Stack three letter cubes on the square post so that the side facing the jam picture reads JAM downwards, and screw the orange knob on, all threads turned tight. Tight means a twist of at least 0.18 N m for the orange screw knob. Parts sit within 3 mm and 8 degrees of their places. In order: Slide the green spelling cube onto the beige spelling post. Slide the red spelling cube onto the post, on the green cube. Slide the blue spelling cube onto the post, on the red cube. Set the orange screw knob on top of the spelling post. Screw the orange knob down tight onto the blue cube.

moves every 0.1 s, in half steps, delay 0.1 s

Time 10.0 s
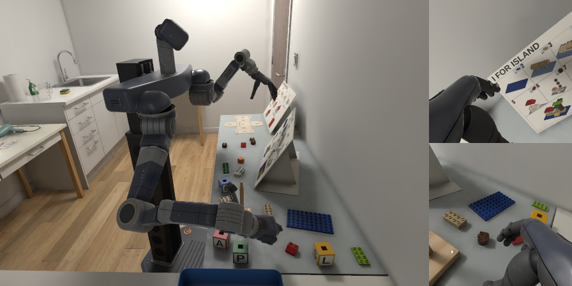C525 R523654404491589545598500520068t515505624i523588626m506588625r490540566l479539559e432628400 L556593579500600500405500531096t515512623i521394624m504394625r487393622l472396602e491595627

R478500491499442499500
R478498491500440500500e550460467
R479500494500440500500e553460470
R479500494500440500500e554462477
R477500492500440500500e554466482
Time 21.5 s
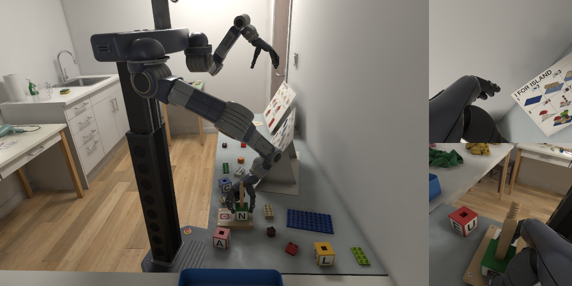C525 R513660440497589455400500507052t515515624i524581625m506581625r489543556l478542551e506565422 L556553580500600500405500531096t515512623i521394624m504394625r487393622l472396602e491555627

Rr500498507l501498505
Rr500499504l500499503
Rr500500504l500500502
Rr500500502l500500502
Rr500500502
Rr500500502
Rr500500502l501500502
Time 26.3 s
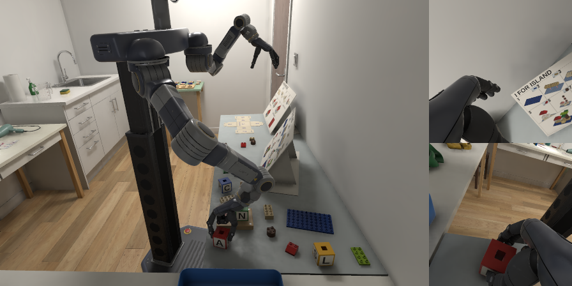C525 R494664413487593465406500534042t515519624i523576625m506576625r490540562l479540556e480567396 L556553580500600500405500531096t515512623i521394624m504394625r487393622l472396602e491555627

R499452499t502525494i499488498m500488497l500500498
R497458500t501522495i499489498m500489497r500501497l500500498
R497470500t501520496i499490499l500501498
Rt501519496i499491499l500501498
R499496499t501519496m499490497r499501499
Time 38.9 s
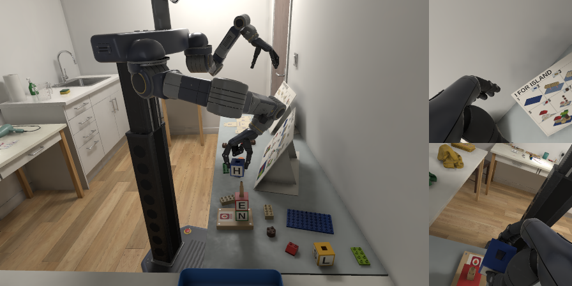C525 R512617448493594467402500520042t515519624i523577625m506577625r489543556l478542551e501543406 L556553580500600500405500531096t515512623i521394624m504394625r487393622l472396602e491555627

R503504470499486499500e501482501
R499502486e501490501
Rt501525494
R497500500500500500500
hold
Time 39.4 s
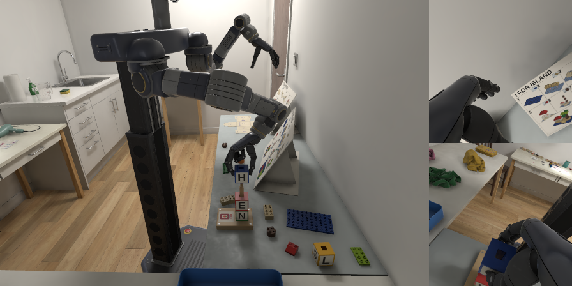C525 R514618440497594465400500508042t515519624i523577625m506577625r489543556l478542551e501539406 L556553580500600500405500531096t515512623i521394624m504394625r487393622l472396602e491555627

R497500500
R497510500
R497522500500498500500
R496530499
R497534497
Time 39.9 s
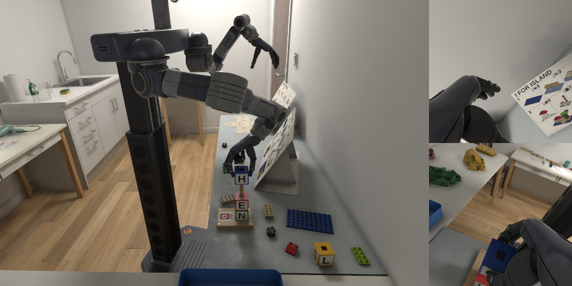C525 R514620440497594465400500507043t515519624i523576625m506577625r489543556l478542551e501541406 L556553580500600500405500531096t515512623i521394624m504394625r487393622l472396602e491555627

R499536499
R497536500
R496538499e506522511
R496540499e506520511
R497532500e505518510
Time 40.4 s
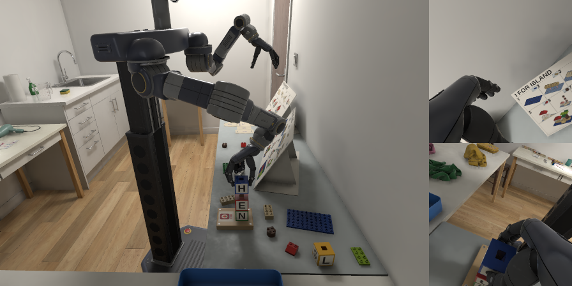C525 R514631440497594465400500507043t515519624i523576625m506577625r489543556l478542551e502547408 L556553580500600500405500531096t515512623i521394624m504394625r487393622l472396602e491555627

R497520500t501518496i500491498m500491498e500510503
Rt500506499i500497499m500497499
Rt500499500i500501500m500501500
R499500499t500498500i499502500m500502500
Rt500497500i500503500m500503500
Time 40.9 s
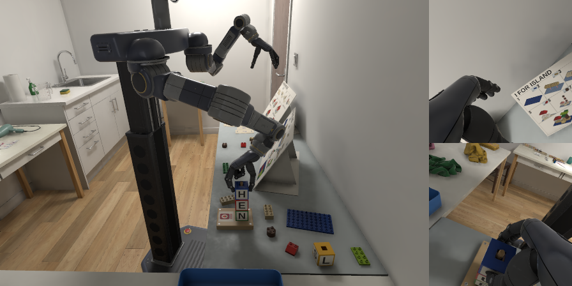C525 R513636440498594465400500507046t515517624i523578625m506578625r489543556l478542551e503550409 L556553580500600500405500531096t515512623i521394624m504394625r487393622l472396602e491555627

Rt500496500i500504500m500504500
Rt500492500i500507500m500507500r500498503l501498502
Ri500504500m500504500r501497504l500499503
Rt500496500r500500505l501498506
Rr500500503
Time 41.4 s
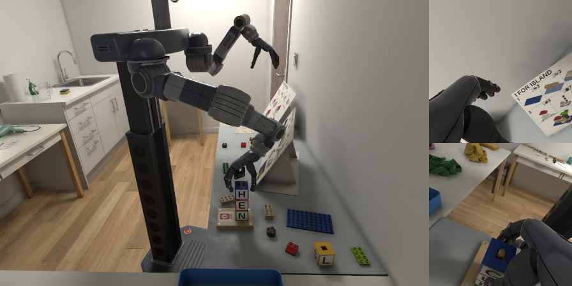C525 R514636440497594465400500507060t515509624i523584625m506585625r490540559l478540554e503550409 L556553580500600500405500531096t515512623i521394624m504394625r487393622l472396602e491555627

Rr500500502l500500503
Rr500500502l500500502
Rr500500502
Rr500500502
Rr500500502l501500501
R497498500t500496500i501504500m500504500
R498490509503504500500r500500502
R501482523503508500500t500497500r500499501
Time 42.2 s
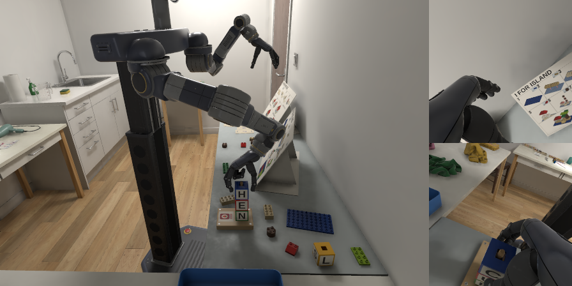C525 R514636440497594465400500507062t515508624i523585625m506585625r490541565l479539559e503550409 L556553580500600500405500531096t515512623i521394624m504394625r487393622l472396602e491555627

R503472547506514500500i500501500r500499501
R504466572507522498500e513498518
R505474595508528497500e520504529
R509488611510532498500e524518541
R509506617510532498500e525530550
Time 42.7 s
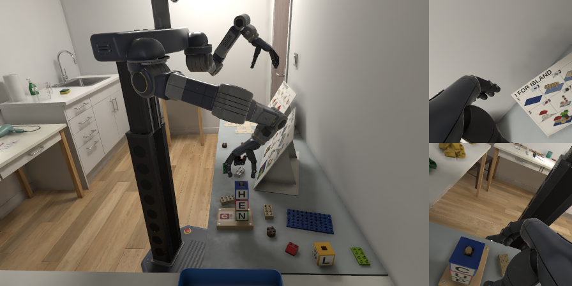C525 R515629456493596471403500523068t515505624i524588625m506588625r490540566l479539559e505549413 L556553580500600500405500531096t515512623i521394624m504394625r487393622l472396602e491555627

R509518617510532495500e520532549
R509524617511532494500e518536552
R509528617511530494500t500504500i500495500m500496500e515536555
R506530617510530495500t500505500i500494500m500495500e514534559
R506530617510530493500e511532559
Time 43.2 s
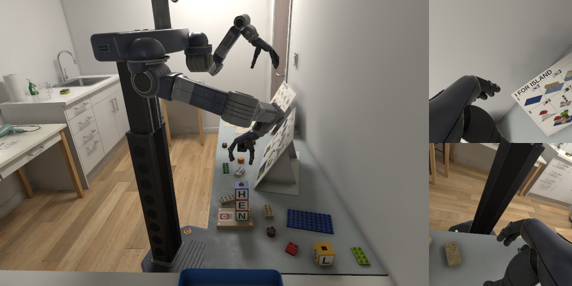C525 R518633489489598482414500551067t515506624i524587625m506588625r490540566l479539559e511558427 L556553580500600500405500531096t515512623i521394624m504394625r487393622l472396602e491555627

R509530617508530491500t500504500e508528562
R509530617508530491500t501512499i499494500m500494500r500500498l500500498e505528565
R507532616508532491500t500503500i500498500m500498500r500500499l500499500e503526565
R509532614510532490500t500498500i500501500r500500501l500500501e501524569
R509534614510530490500m500502500r500500501e496522572
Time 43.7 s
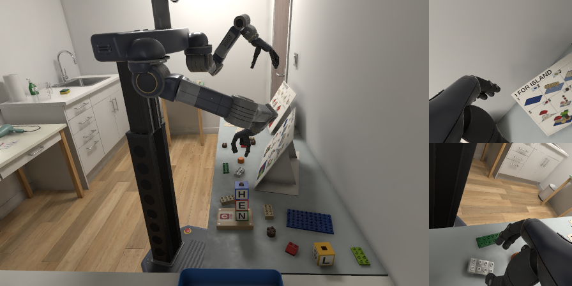C525 R521642522491599492432500573048t516517624i523579625m506580625r490540565l479539558e513566445 L556553580500600500405500531096t515512623i521394624m504394625r487393622l472396602e491555627

R507538610507532490500e490524575
R505548595507530490500e486526566
R504552572507526490500
R502546540504520490500
R500534511503512494500
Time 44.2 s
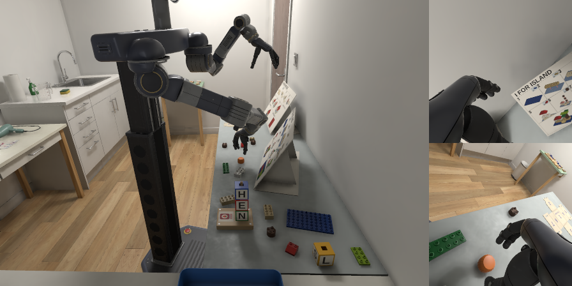C525 R523653550497600499455499589056t515511624i524582625m506582625r490540566l479539560e511572464 L556553580500600500405500531096t515512623i521394624m504394625r487393622l472396602e491555627

R500518500
hold
R499500499500500497500
hold
hold
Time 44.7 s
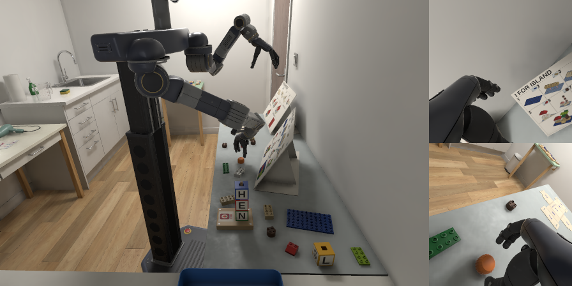C525 R523658552499600500460500592056t515511624i524582625m506582625r490540566l479539560e509575465 L556553580500600500405500531096t515512623i521394624m504394625r487393622l472396602e491555627

R497498497
hold
R499504499t500502500i500499500
R497514497t500511499i500495500m500496500r500500499l500500499
R494526497t500504500i500497500m500497500r500501500l501500500
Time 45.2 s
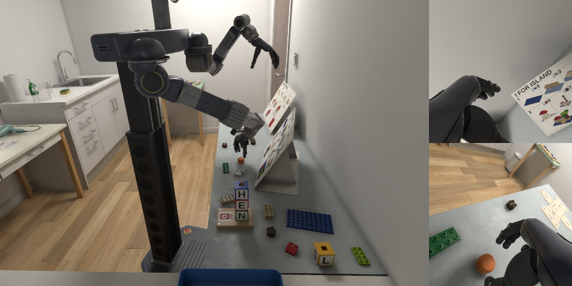C525 R524658552500600500460500592056t515511624i524582625m506582625r490540566l479539560e509575465 L556553580500600500405500531096t515512623i521394624m504394625r487393622l472396602e491555627

R497534497501500499500t500508500i500496500m500496500r500500499l500500499
R496536499t501517497i499490499m500490498r500500497l500500498
R497530500t500498500i500499500m500499500r500500501l500499500
R497518500t500501501i500495501m500495501l500500501
R499506499t500500501i500499501m500500501r500500502
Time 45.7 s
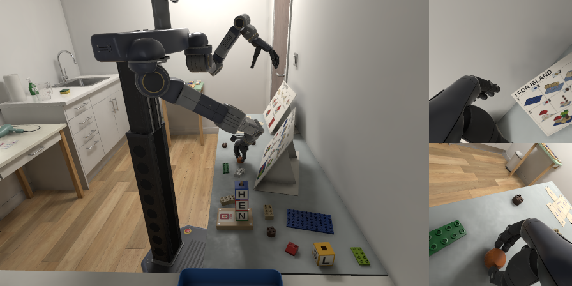C525 R523667552500600500460500591032t516527623i523573625m506574624r490540564l479539558e505580469 L556553580500600500405500531096t515512623i521394624m504394625r487393622l472396602e491555627

Rt501518496i499491498m500492498r500500498l500501499
Rt500502500i500496500m500497500r500499500l501500500
Rt500499500i500498500m500499500
Rt501512497i500492498m500494498r500500499l500500499
Rt503527491i499487496m500489496r500500497l500500497
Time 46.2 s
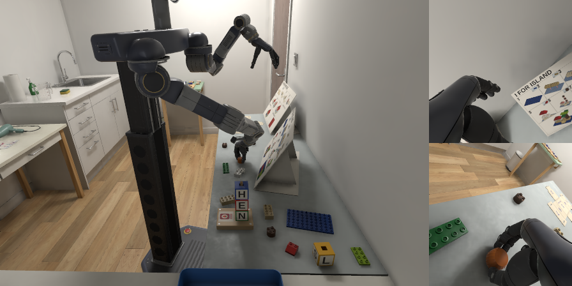C525 R523668552500600500460500592031t515525624i523570626m506572625r490539566l479539559e505580469 L556553580500600500405500531096t515512623i521394624m504394625r487393622l472396602e491555627

Rt503533487i498485495m499486495
R499494499t503531488i498485496r500500497l501501497
R499484499t503531488i498484495m499485495r500500497
R497468497l501501498e515480487
R497454497r500500497l500500498e522470482
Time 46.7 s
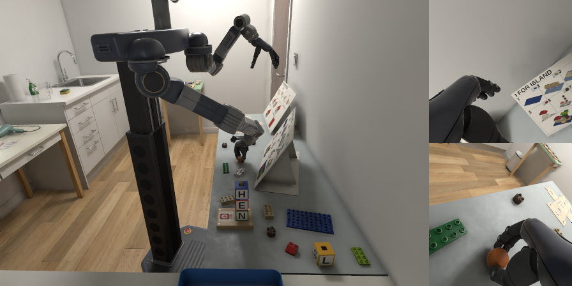C525 R523667552500600500460500591027t515528624i524569625m505571624r490540561l479540555e505580469 L556553580500600500405500531096t515512623i521394624m504394625r487393622l472396602e491555627

R499452499
R497464497t503529489i498485496r500501497l500500498
R497480497m500486495l500501498
hold
R497496500t503528490m500487496r499501499l500501499
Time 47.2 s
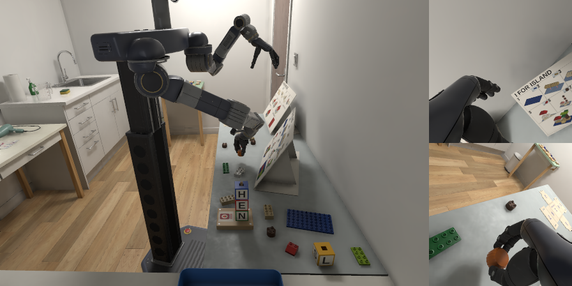C525 R523657552500600500460500592027t515528624i524569625m505571624r490540558l479540552e509574464 L556553580500600500405500531096t515512623i521394624m504394625r487393622l472396602e491555627

Rt503527490i498486496l500501499
Rr500501499
Rr500502499
hold
R497498497
Rt503526491
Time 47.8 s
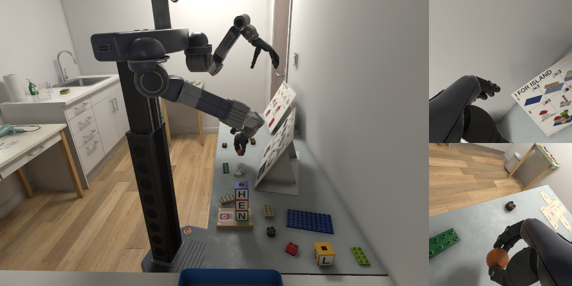C525 R523657552500600500460500592027t515528624i524569625m506571625r490543556l478542551e510574464 L556553580500600500405500531096t515512623i521394624m504394625r487393622l472396602e491555627

hold
hold
R498486496500498500500
R497470489500492500500
R494458468500480500500
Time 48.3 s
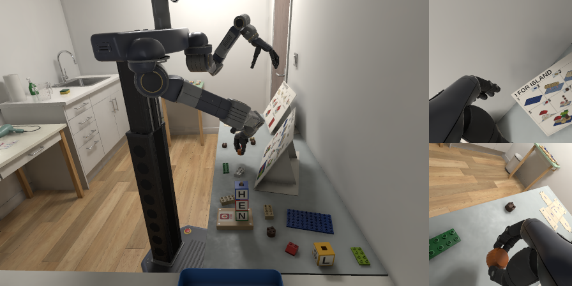C525 R523655551500600500458500591027t516528624i524569625m506570625r490543556l478542551e510573464 L556553580500600500405500531096t515512623i521394624m504394625r487393622l472396602e491555627

R493454442500468500500
R491452415500456500500t502525491i498487497m500488496e513474447
R490452396500446500500e513470441
R488456386500442500500e509472440
R487460382499440501500e505474445
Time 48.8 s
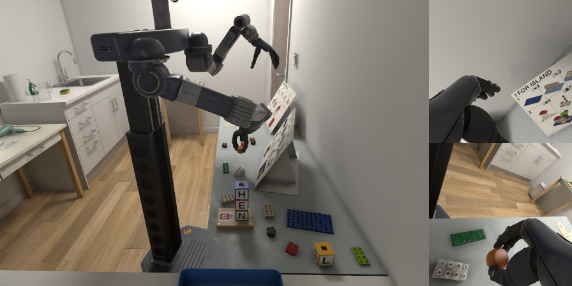C525 R522642531501600501428500569027t516528624i523569625m506571625r490543556l478542551e513567450 L556553580500600500405500531096t515512623i521394624m504394625r487393622l472396602e491555627

R487460382499438501500e502470448
R488460380499440501500e501468449
R488462380499440501500m500489496e497466448
R488462380499440501500e494464448
R488462380497442500500e492460449
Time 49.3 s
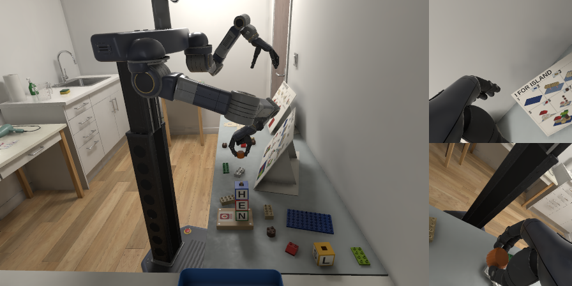C525 R519632499500600502402500519027t516528624i523569625m506571625r490543556l478542551e513559434 L556553580500600500405500531096t515512623i521394624m504394625r487393622l472396602e491555627

R488462380497444500500e488456445
R488464380499444501500e482458443
R488468380499446501500e477462443
R487474379499450501500e469458439
R487480379499456501500e464458439
